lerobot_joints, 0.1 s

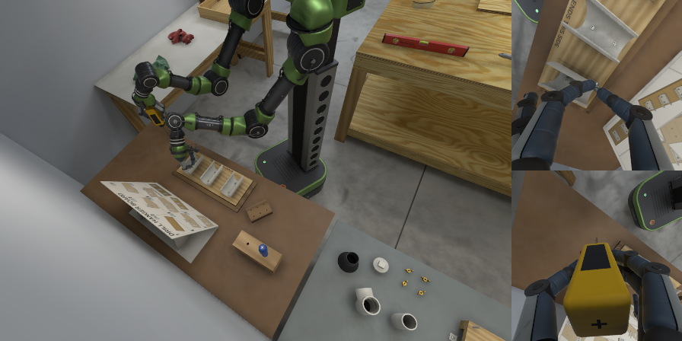R joints -12 37 97 -22 -99 -156, 664 -141 1093, -1 0 -100, -92 39 1, 35, tips 0 -26 144, 12 27 146, -12 27 146. L joints -19 29 88 -39 -101 -120, 632 108 976, -1 1 -100, 57 82 0, 41, tips 0 9 145, 12 -10 147, -12 -90 139. Torso joints 642. Base. Camera 565 839 1907, -16 -49 -86, -87 49 -11
{"right_j1.pos": -11.8, "right_j2.pos": 37.2, "right_j3.pos": 97.0, "right_j4.pos": -21.9, "right_j5.pos": -99.5, "right_j6.pos": -155.6, "right_grip.pos": 28, "right_thumb_x.pos": 0.0, "right_thumb_y.pos": -25.7, "right_thumb_z.pos": 144.2, "right_index_x.pos": 11.5, "right_index_y.pos": 26.5, "right_index_z.pos": 145.8, "right_middle_x.pos": -11.5, "right_middle_y.pos": 26.8, "right_middle_z.pos": 146.4, "left_j1.pos": -18.7, "left_j2.pos": 29.2, "left_j3.pos": 88.4, "left_j4.pos": -39.3, "left_j5.pos": -101.4, "left_j6.pos": -120.1, "left_grip.pos": 33, "left_thumb_x.pos": 0.0, "left_thumb_y.pos": 8.6, "left_thumb_z.pos": 145.0, "left_index_x.pos": 11.5, "left_index_y.pos": -10.1, "left_index_z.pos": 147.0, "left_middle_x.pos": -11.5, "left_middle_y.pos": -89.6, "left_middle_z.pos": 138.7, "t1.pos": 642.3, "forward.pos": 0.0, "left.pos": 0.0, "turn_left.pos": 0.0}

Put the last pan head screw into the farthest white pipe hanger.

{"right_j1.pos": -11.9, "right_j2.pos": 37.2, "right_j3.pos": 97.1, "right_j4.pos": -21.9, "right_j5.pos": -99.6, "right_j6.pos": -155.6, "right_grip.pos": 16, "right_thumb_x.pos": 0.0, "right_thumb_y.pos": 5.9, "right_thumb_z.pos": 130.9, "right_index_x.pos": 11.5, "right_index_y.pos": -2.2, "right_index_z.pos": 135.1, "right_middle_x.pos": -11.5, "right_middle_y.pos": -1.3, "right_middle_z.pos": 136.4, "left_j1.pos": -21.9, "left_j2.pos": 33.5, "left_j3.pos": 77.1, "left_j4.pos": -38.4, "left_j5.pos": -96.4, "left_j6.pos": -114.4, "left_grip.pos": 21, "left_thumb_x.pos": 0.0, "left_thumb_y.pos": 6.5, "left_thumb_z.pos": 144.4, "left_index_x.pos": 11.5, "left_index_y.pos": -5.2, "left_index_z.pos": 145.1, "left_middle_x.pos": -11.5, "left_middle_y.pos": -89.5, "left_middle_z.pos": 139.3, "t1.pos": 642.4, "forward.pos": 0.0, "left.pos": 0.0, "turn_left.pos": 0.0}
